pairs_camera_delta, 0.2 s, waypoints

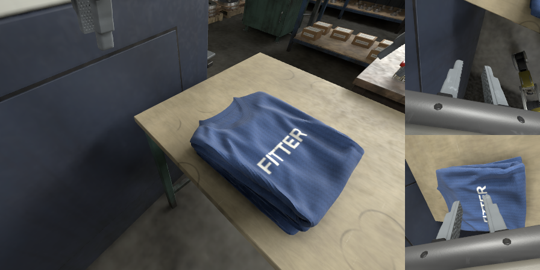R 343 -132 338, -25 37 89, 62 77 -15, 33. L -154 -149 276, -28 50 82, 71 68 -17, 31. Base. Head 0 49. Camera 1255, 0 -66 -75

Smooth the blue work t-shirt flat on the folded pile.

R: position x=-33 y=-12 z=+28 rotation rx=-1.5 ry=+3.7 rz=-2.0 grip=+8 | L: position x=+27 y=+10 z=+23 rotation rx=-2.1 ry=+3.6 rz=-1.8 grip=+9 | base forward=+0 left=+0 turn_left=+0.0
